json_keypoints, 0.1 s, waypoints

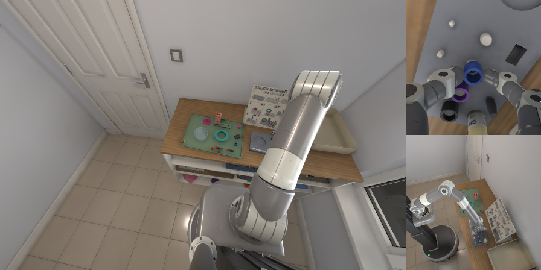R 543 -313 924, 4 2 -100, 97 23 4, 22, tips 0 -24 175, 30 95 176, 0 21 178, -30 96 176. Base. Camera 11 165 1724, 56 7 -83, 13 -99 0
{"arm": {"points": [538.2, -315.2, 1043.5, 522.7, -318.3, 922.7, 563.1, -308.6, 924.5], "thumb": [0.0, -23.6, 175.4], "index": [30.3, 95.2, 176.3], "middle": [0.0, 21.3, 177.6], "ring": [-30.3, 95.6, 176.3]}, "base": [0.0, 0.0, 0.000]}

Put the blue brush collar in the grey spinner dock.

{"arm": {"points": [538.1, -314.9, 1034.8, 529.5, -316.3, 914.3, 556.1, -309.9, 915.4], "thumb": [0.0, -14.2, 172.7], "index": [30.3, 95.6, 176.2], "middle": [0.0, 7.5, 172.7], "ring": [-30.3, 95.5, 176.3]}, "base": [0.1, 0.0, 0.000]}
